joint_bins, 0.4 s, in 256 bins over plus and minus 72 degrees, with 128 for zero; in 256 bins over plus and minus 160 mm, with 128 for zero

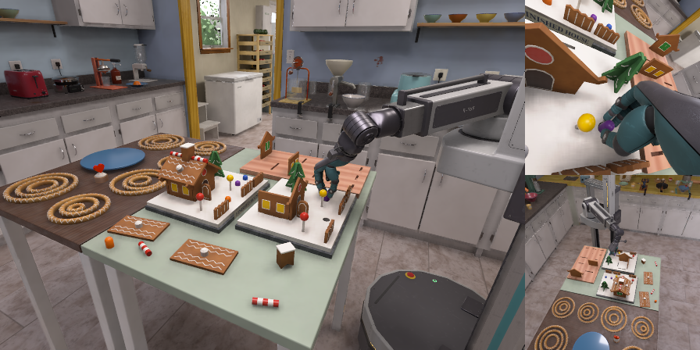R joints -68 84 51 -28 -80 83, 320 490 33, -16 1 -99, 97 -18 -16, 11, tips 15 34 122, 24 60 122, 6 60 123, -8 28 65, -17 31 57. Torso joints 687. Base. Camera -118 1189 452, 65 -64 -41, -69 -72 1

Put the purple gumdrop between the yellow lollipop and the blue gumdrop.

127 127 128 124 128 130 0 128 128 128 128 128 128 128 128 128 128 128 128 128 128 128 128 128 128 128
